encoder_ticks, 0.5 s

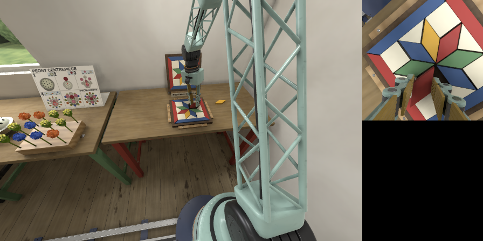R joints -4 36 106 -9 45 55, 737 8 75, -11 -12 -99, 69 70 -16, 37. Torso joints 25. Base. Camera 58 200 652, 66 -9 -75, -13 -99 0
2005,2459,3252,1943,2560,2676,37,25,0,0,2048

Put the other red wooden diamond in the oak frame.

2008,2460,3250,1956,2561,2669,28,25,0,0,2048
